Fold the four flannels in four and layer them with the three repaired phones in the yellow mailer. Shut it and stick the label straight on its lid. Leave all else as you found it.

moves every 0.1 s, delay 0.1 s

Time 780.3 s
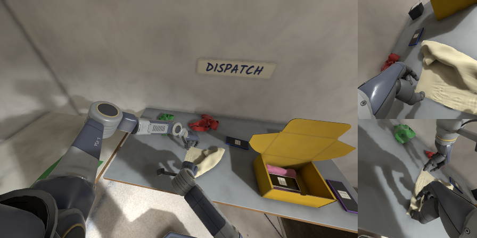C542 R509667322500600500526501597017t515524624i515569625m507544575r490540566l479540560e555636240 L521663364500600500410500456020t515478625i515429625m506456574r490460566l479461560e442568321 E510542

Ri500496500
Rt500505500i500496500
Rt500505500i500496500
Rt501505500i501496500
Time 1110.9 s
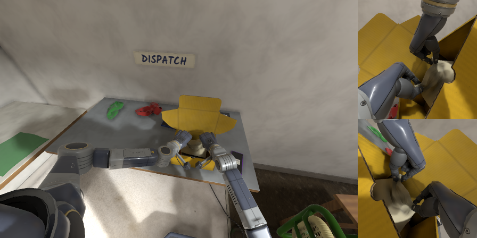C543 R536649364503582557461449576000t516538625i518552626m507545563r490543556l478542551e567634242 L513648365514582556439552440000t516464625i517449626m506455563r490457556l478458551e416595303 E510542

hold
hold
R501500500 L500500499
R501501500499500500500 L500501499499500500500
R500502500498500500500 L500503500498500500500
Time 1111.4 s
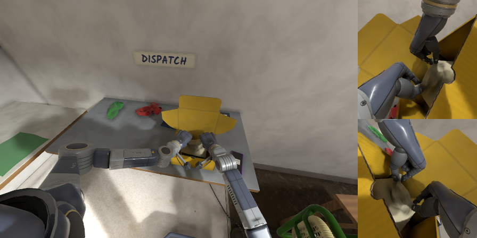C543 R536649364504582557461448576000t516538625i518552626m507545563r490543556l478542551e567634242 L513649365514582556439552440000t516464625i517449626m506455563r490457556l478458551e417595303 E510542

R500503500497500501500 L500503501497500500500
R501504501496500501500 L500504501497500501500
R501505501496500501500 L500505500497500501500
R500504500497500500500 L500505500496500501500
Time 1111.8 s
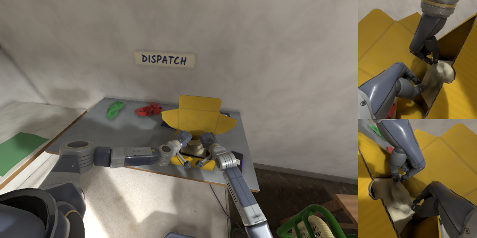C543 R536651365503585553461452579000t516538625i518552626m507545563r490543556l478542551e568634244 L513651366513584552439549438000t516464625i517449626m506455563r490457556l478458551e417594304 E510542

R500504499497500500500 L500505500496500501500
R500504499496500501500 L500505500496500501500
R500505500496500501500 L500505499496500501500
R500505500495500501500 L500505499495500501500
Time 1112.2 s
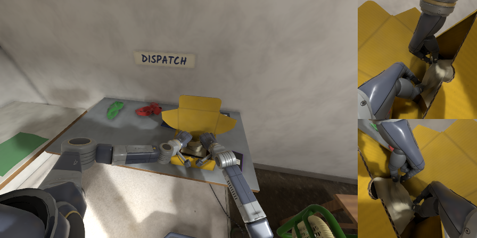C543 R536654365502588548462457582000t516538625i518552626m507545563r490543556l478542551e569633246 L513654366512588546438543434000t516464625i517449626m506455563r490457556l478458551e419592306 E510542

R501504499494500501500 L500505499495500501500
R501504499494500501500 L500505499495500501500
R500504499495500501500 L500504499494500501500e505487508
R500505498495500501500 L499504499494500501500e506485509
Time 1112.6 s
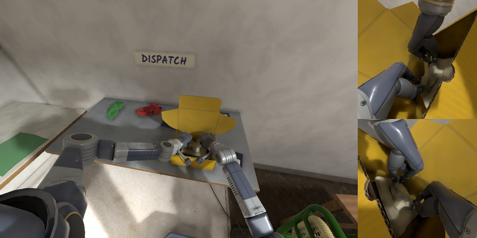C543 R536656365500592540462463585000t516538625i518552626m507545563r490543556l478542551e570632249 L513657366511592539438537431000t516464625i517449626m506455563r490457556l478458551e421588309 E510542

R500505498494500501500 L500505499494500501500
R500504499494500501500 L500505498494500501500
R500503499494500501500 L500503498494500501500
R500503498495500501500 L499503498495500501500
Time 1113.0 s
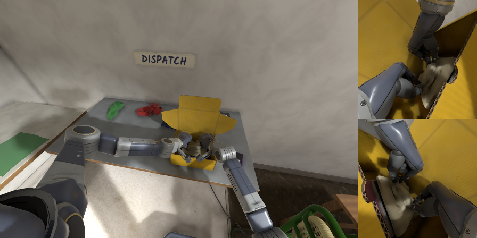C543 R536659364499595531463471588000t516538625i518552626m507545563r490543556l478542551e571631253 L513659365510595530437529428000t516464625i517449626m506455563r490457556l478458551e423583312 E510542

R500502498497500500500 L499502499497500501500
hold
hold
L500499499
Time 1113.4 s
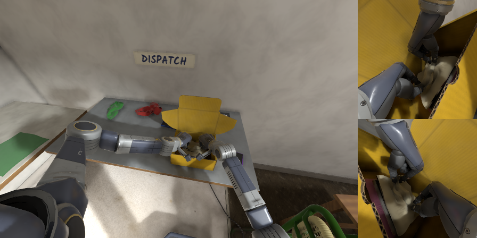C543 R536660364499596528463473589000t516538625i518552626m507545563r490543556l478542551e571631253 L513660365509596527437527427000t516464625i517449626m506455563r490457556l478458551e424581313 E510542

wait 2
R501501500498500501500 L500502499498500500500
R501503500496500501500 L500504499496500501500
R501504499495500501500 L500505499495500501500
R500504499496500501500 L500504499496500501500
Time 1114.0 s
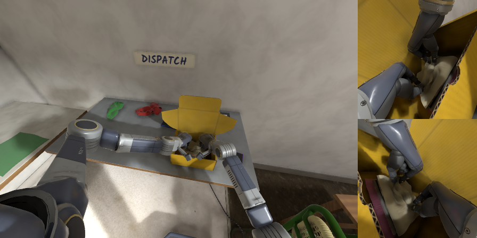C543 R536660364498597526463476590000t516538625i518552626m507545563r490543556l478542551e572630255 L513660365509597525437524426000t516464625i517449626m506455563r490457556l478458551e425579314 E510542

R500503499
R500502499499500500500 L499503499
hold
R500501499 L499502499
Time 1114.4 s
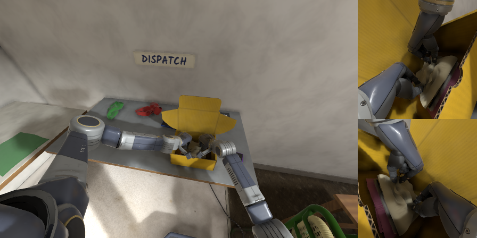C542 R536661364497598522464479591000t516538625i518552626m507545563r490543556l478542551e572629257 L513661365508597521437522426000t516464625i517448626m506455563r490457556l478458551e427577316 E510542

L499502499499500500500
R500501497499500500500 L499502497
R499501495498500500500 L498502495498500501500
R499501494498500500500 L498502494497500501500
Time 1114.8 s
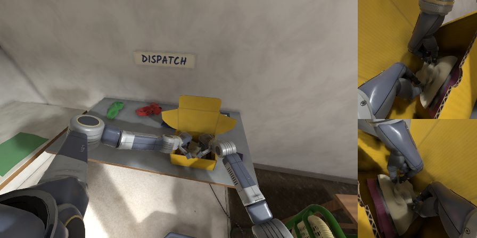C543 R536661363497598520464480591000t516538625i518552626m507545563r490543556l478542551e572629257 L513661364508598520437520425000t516464625i516448626m506455563r490457556l478458551e427576316 E510542

R499501493498500500500 L498502493497500501500
R500501493498500500500 L498502493
R500501494498500500500 L499502494498500501500
R500501496498500500500 L499502495
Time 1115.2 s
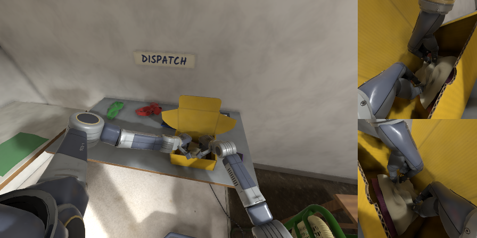C543 R535661361497598518464482591000t516538625i518552626m507545563r490543556l478542551e572630256 L512661362507598517437518425000t516464625i516448626m506455563r490457556l478458551e427574316 E510542

hold
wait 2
Rt500512496i500489496l500500501 Lt500489496i502511496m500500501r500500501l500500501
Rt500502498i499499499m500499504r500498503 Lt500497498i501501499m500501505r500501502l501502502
Rt499492499i497511500m500500506r500497507l501498505 Lt499507499i499489500m500501509r500502505l501502505
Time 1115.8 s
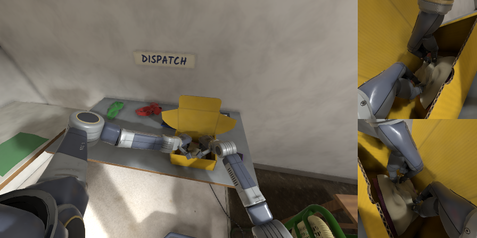C543 R535661360497599516464484592000t515537625i517552626m507544564r490543557l478542551e572630256 L512661361507599516437517424000t516463624i516447626m506455564r490457557l478459551e427573316 E510542

Rt500489499i498518501m500498508r500498509l501498508 L499501499t499510500i498485500m500499508r500502508l501502507
Rt499488500i498518499m500499507r500499507 Lt499511501i498485499m500500506r500502507l500501506
Rt499489500i499509499m500500502r500500504l500499504 Lt499511501i498488499m500501503
Rt499490500i500501499m500500502 Lt499509501i500497500m500501502r500500502l500500502
